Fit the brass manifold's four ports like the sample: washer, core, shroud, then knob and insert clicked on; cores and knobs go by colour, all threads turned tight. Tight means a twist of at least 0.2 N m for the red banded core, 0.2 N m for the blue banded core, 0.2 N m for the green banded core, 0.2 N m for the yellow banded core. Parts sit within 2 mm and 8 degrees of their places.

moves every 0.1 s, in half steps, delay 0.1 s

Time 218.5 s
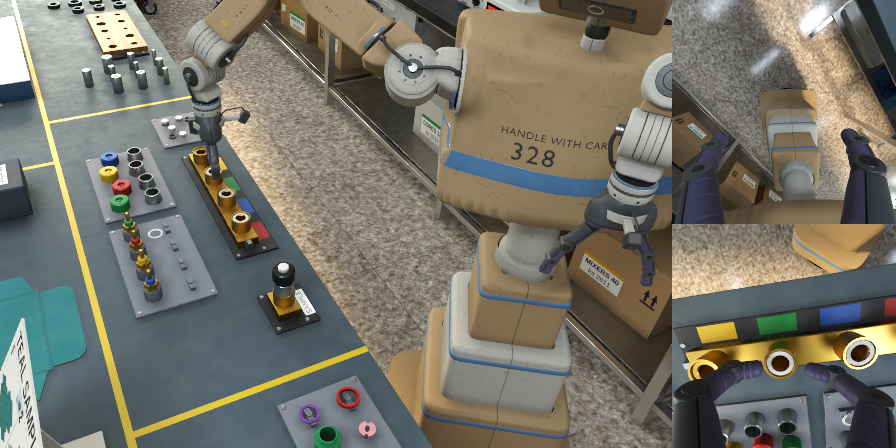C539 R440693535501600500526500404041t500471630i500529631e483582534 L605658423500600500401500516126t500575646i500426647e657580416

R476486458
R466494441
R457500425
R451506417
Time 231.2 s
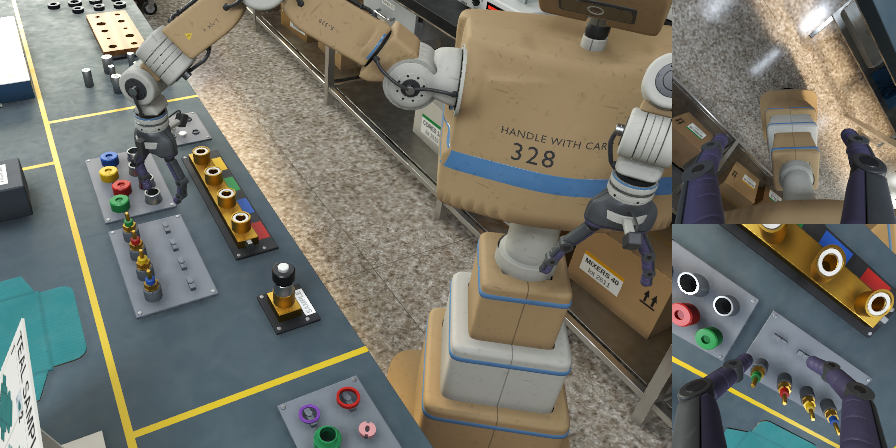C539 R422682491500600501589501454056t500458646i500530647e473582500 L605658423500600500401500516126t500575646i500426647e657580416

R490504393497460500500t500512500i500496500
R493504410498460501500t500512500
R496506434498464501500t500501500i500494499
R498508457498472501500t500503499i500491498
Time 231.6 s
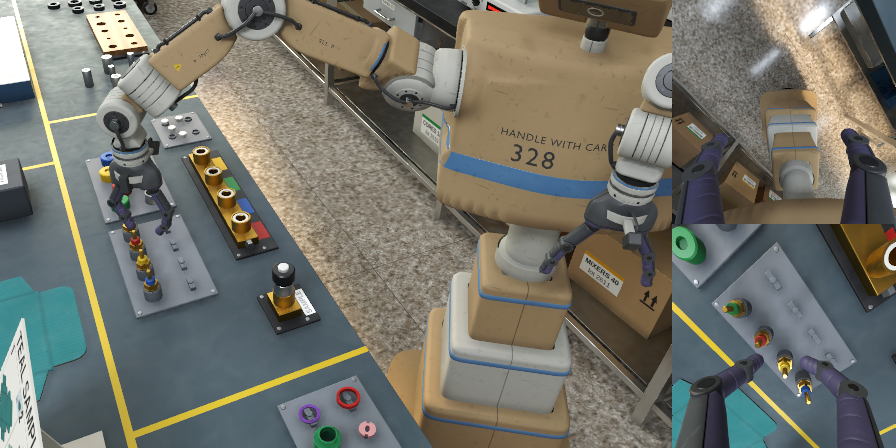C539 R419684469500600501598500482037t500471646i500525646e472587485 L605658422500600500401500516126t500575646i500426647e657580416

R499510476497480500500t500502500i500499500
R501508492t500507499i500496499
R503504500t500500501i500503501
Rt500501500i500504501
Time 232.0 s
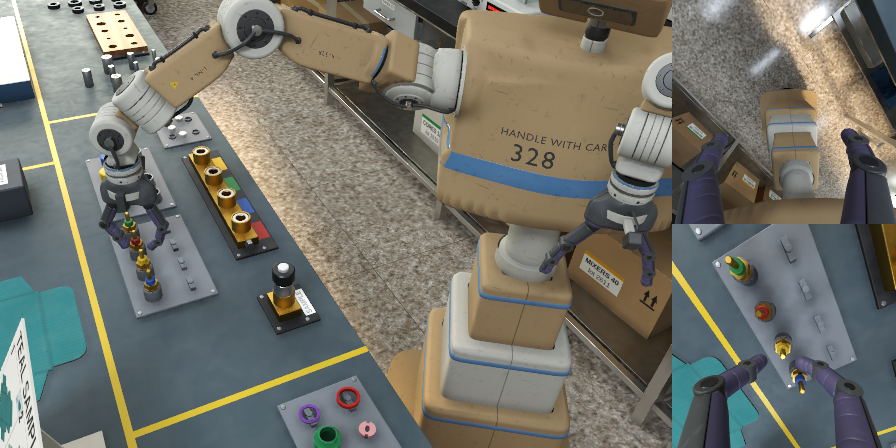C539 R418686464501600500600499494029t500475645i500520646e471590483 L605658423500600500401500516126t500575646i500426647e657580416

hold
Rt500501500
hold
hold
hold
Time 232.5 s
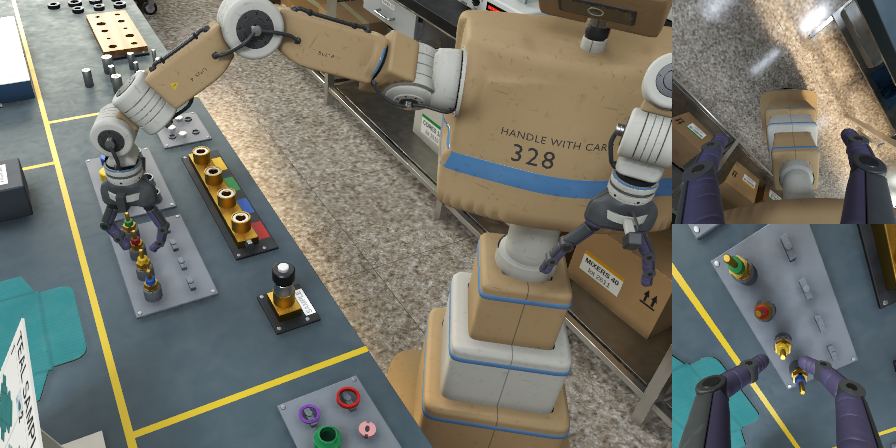C539 R418687464500600500600500494033t500475646i500524647e471590483 L605658423500600500401500515126t500575646i500426647e657580416

hold
R504496505
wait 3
R502514503
R502532503501500502500
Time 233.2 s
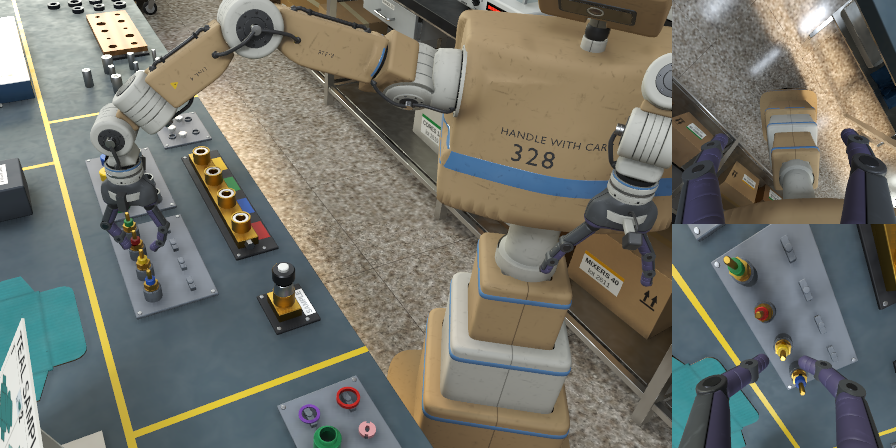C539 R418687464500600500600500494033t500475646i500525647e471589483 L605658423500600500401500516126t500575646i500426647e657580416

R502536503
R502532503
R502522503
R504514502
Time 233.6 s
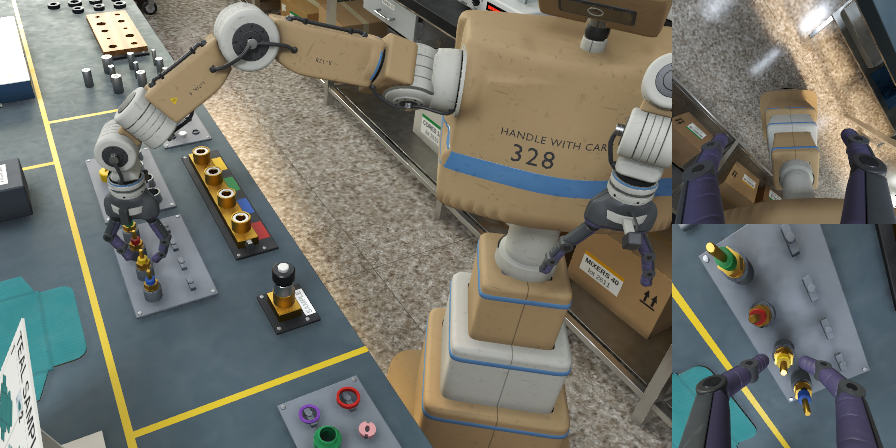C539 R418695465500600501600500494033t500475646i500525647e470595482 L605658423500600500401500516126t500575646i500426647e657580416

hold
hold
hold
Rt500505500i500495500
hold
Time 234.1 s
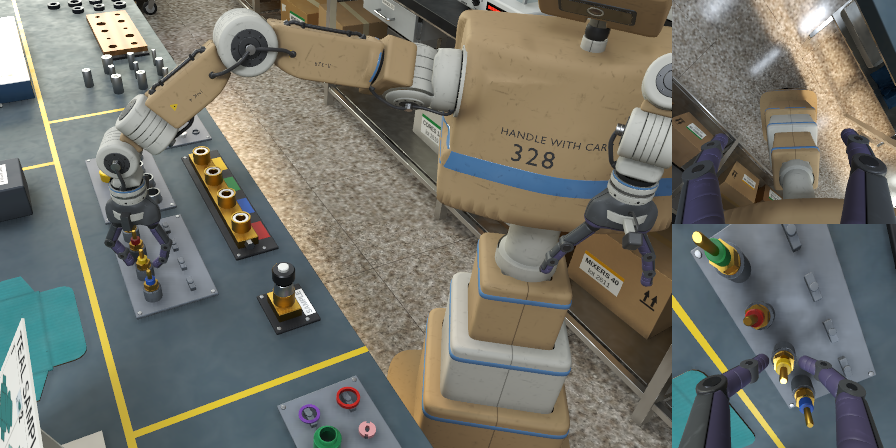C539 R418697464500600501600500494033t500475646i500524647e469596482 L605658423500600500401500515126t500575646i500426647e657580416

Rt500505500i500495500
Rt500505500i500495500
Rt500505500i500495500
Rt500505500i500495500
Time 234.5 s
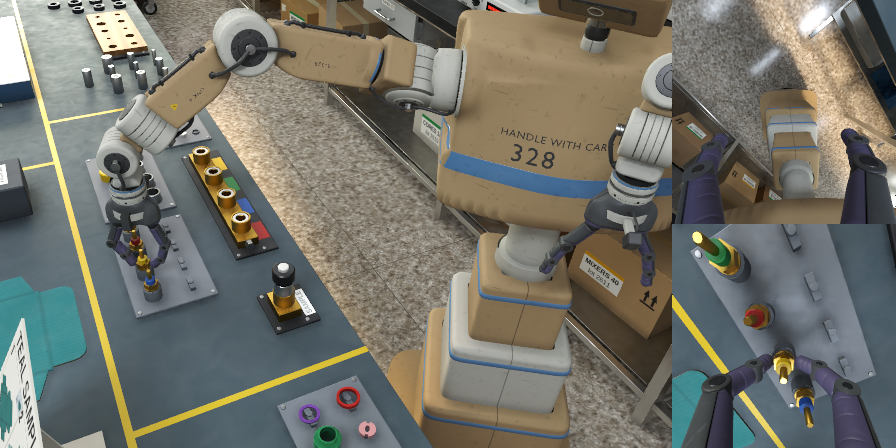C539 R418697464500600500600500494021t500481646i500519647e469596482 L605658423500600500401500516126t500575646i500426647e657580416

Rt500501500i500499500
Rt500506497i500490496
Rt500512495i500481492
Rt500517493i500476489
R502492503
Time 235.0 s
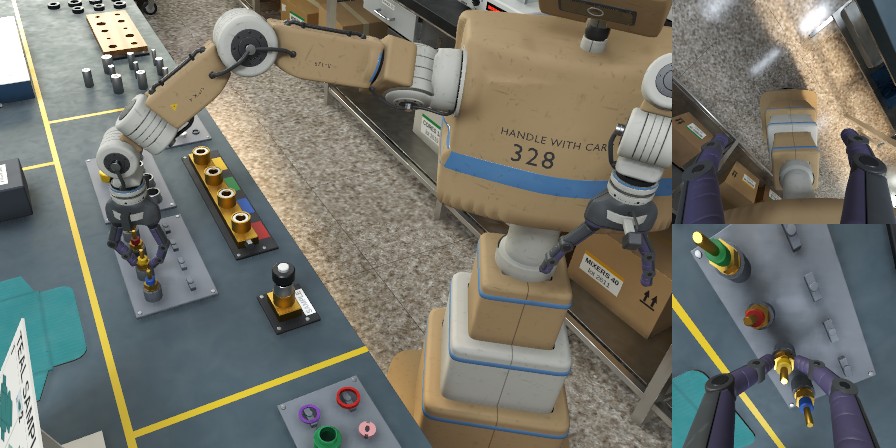C539 R418697464500600500600500494017t500483646i500517647e469596482 L605658423500600500401500516126t500575646i500426647e657580416

R502482503497500500500i500476489
R502472503
R504464502
R506460511500488500500
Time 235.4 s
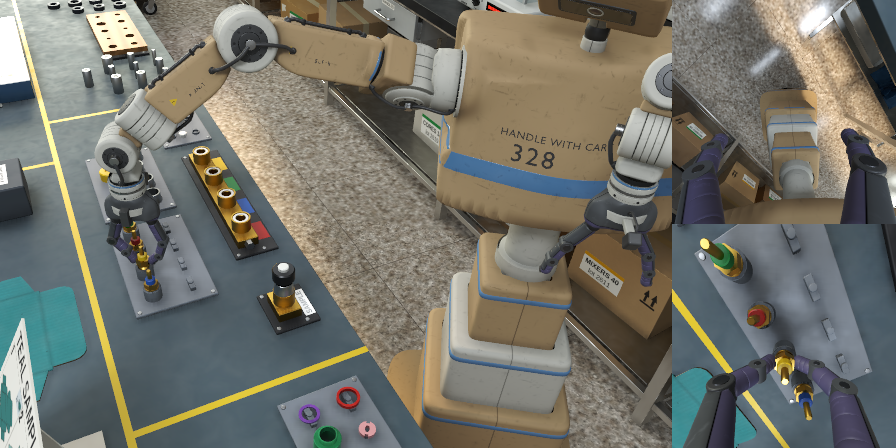C539 R418693465500600499600500494016t500484646i500517646e470593483 L605658423500600500401500516126t500575646i500426647e657580416

R507458532500466500500
R508462558500442500500
R512468583500424500500
R515472601500414500500
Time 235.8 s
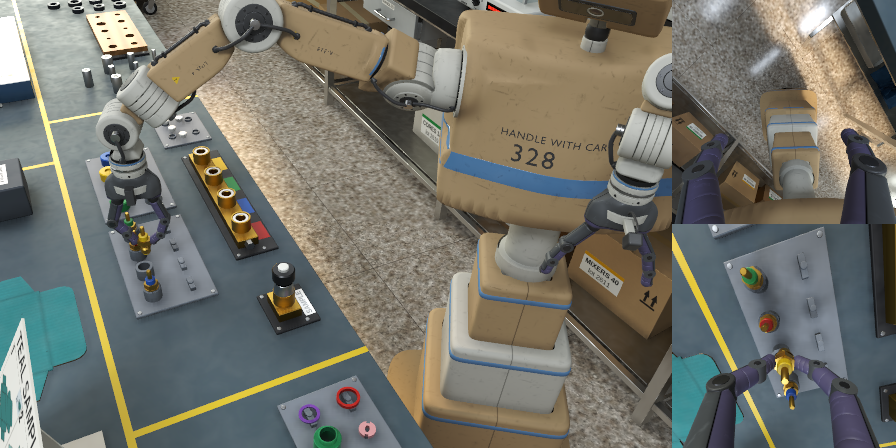C539 R419687471500600499598500519016t500484646i500517646e472587487 L605658422500600500401500515126t500575646i500426647e657580416

R516476613501410502500
R515480618501408502500
R515484621502408499500
R515488618502410499500
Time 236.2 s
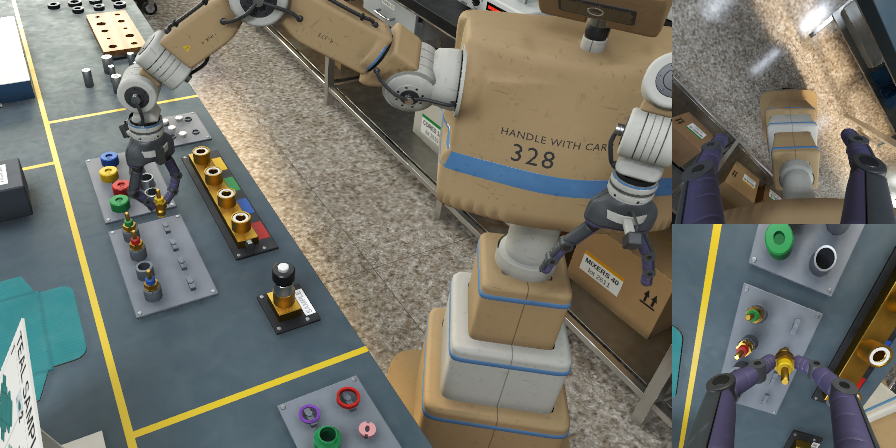C539 R422682494500600499565501576016t500484646i500517646e475579495 L605658423500600500401500516126t500575646i500426647e657580416

R515490618501412502500e493510525
R515490618501412502500
R516492620500408500500
R517496617500410500500
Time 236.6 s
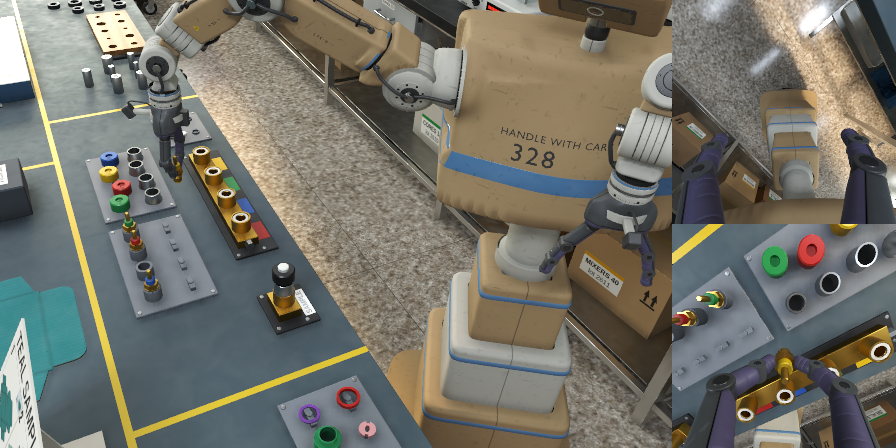C539 R425680520500600500503500600016t500484646i500517646e474580501 L605658423500600500401500516126t500575646i500426647e657580416

R515496618502412499500
R515498608503412500500
R515502591501410502500e500532560
R511504569500418500500e506524555
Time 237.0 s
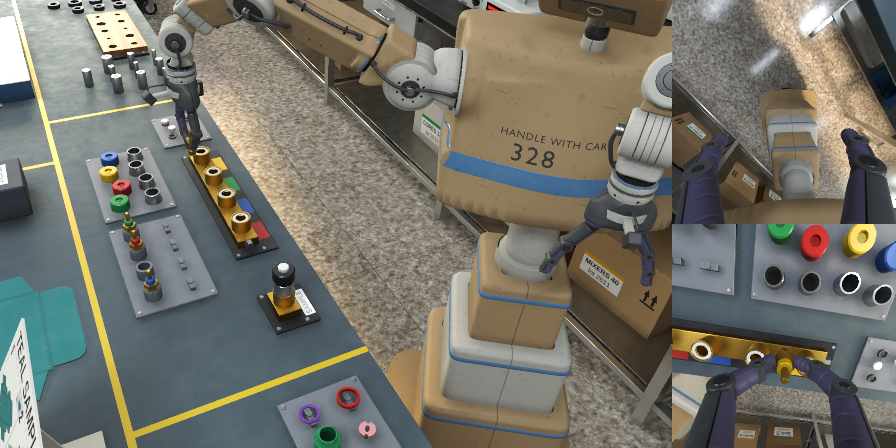C539 R428681547500600499433501574016t500484646i500517646e473589517 L605658423500600500401500516126t500575646i500426647e658580416

R508508548502432499500e504524542
R505510531503454500500
R503508515501480502500
R502504503
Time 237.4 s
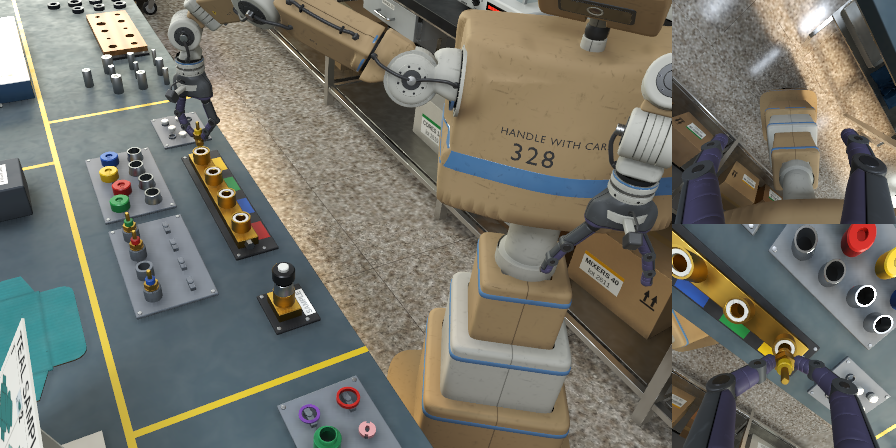C539 R429683556500600499408501538016t500484646i500517646e473592523 L605658423500600500401500515126t500575646i500426647e658580416

R503502500
hold
R503496500500500500500
R503496500
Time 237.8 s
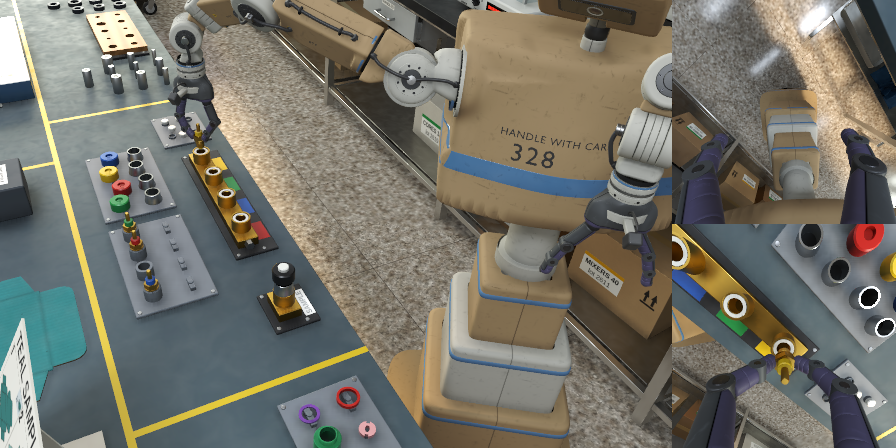C539 R429684556500600500408500538016t500484646i500517646e473593523 L605658423500600500401500516126t500575646i500426647e658580416

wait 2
R504496502
hold
R504502499
R504510499
R504516499
R504518499
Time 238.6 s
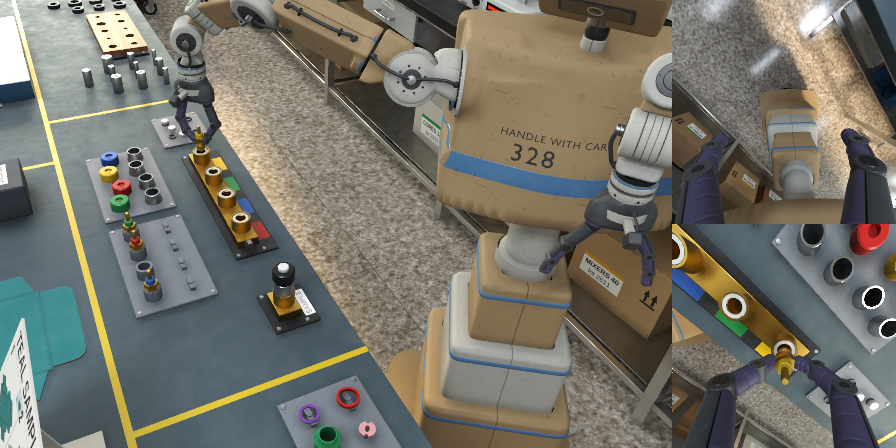C539 R429686556500600500408500538016t500484646i500517646e473593523 L605658423500600500401500516126t500575646i500426647e657580416

R503516500
R503510500
R503504500
R503500500
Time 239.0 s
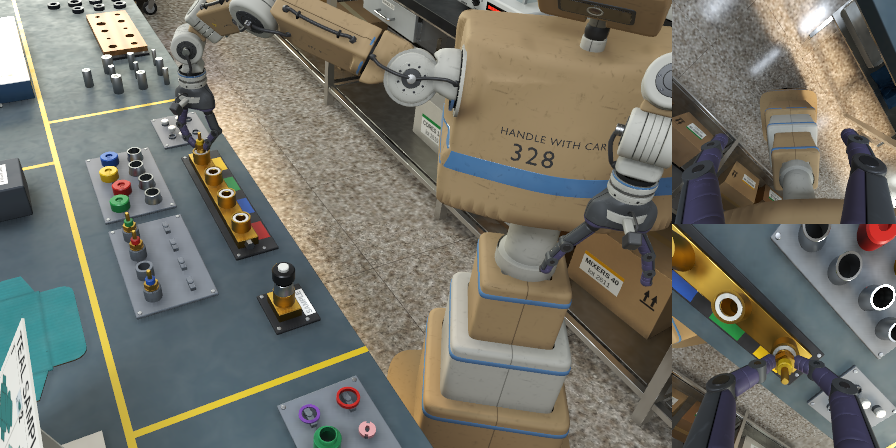C539 R429690555500600499408501538016t500484646i500517646e472596523 L605658423500600500401500516126t500575646i500426647e657580416

hold
hold
hold
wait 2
R504496502501548502500
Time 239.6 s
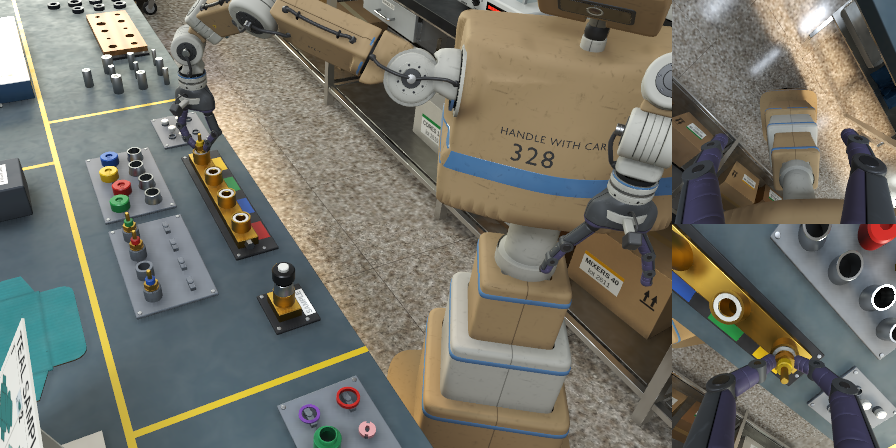C539 R429690555500600500408500538016t500484646i500517646e472596523 L605658423500600500401500516126t500575646i500426647e658580416

R502496503501596502500t500513494i500478490e511478512
R502496503500614500500t500513495i500479491
R504496502499612498500
R504496502500612500500t500513495
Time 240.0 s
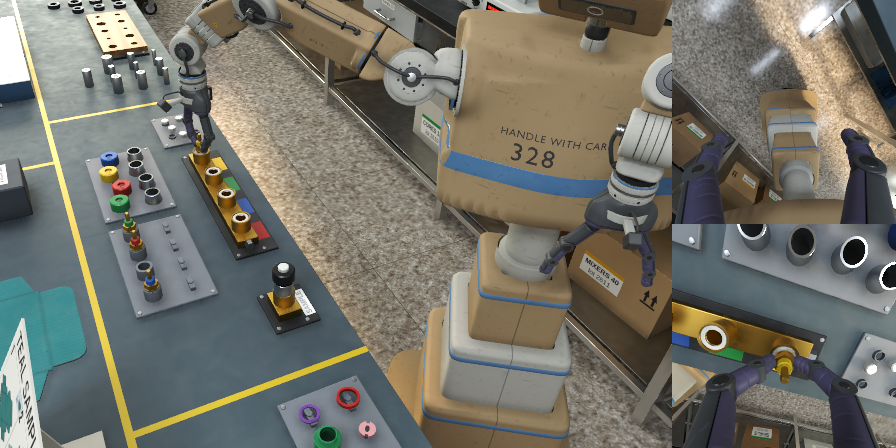C539 R429690556500600500452500588016t500484646i500517646e475592526 L605658423500600500401500515126t500575646i500426647e658580416

R504496502500614500500i500480491
R504496502500614500500
R504496502500614500500
R504496502500612500500
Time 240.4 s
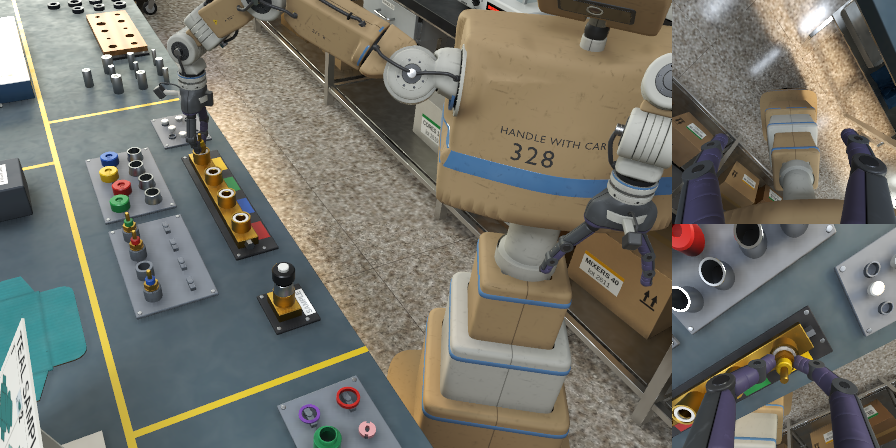C539 R429690556500600500536500593016t500484646i500516646e477590530 L605658423500600500401500516126t500575646i500426647e658580416

R504496502500614500500
R504496502500612500500
R504496502500616500500
R504496502500614500500
